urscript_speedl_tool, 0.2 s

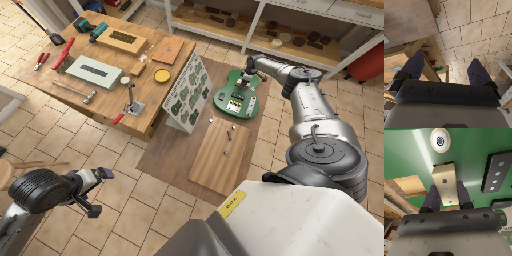R 363 729 606, 0 100 0, -40 0 -91, 37. L -338 493 -32, 0 100 0, -75 0 -66, 94. Base. Camera 808, 0 94 34, 100 0 0

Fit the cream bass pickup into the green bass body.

speedl(in_tool([-0.002, -0.002, 0.004, 0.00, 0.00, 0.00]), a=5) # right
rq_move(181) # right
speedl(in_tool([0.000, 0.000, 0.000, 0.00, 0.00, 0.00]), a=5) # left
rq_move(0) # left
set_base([0.000, 0.000, 0.00])
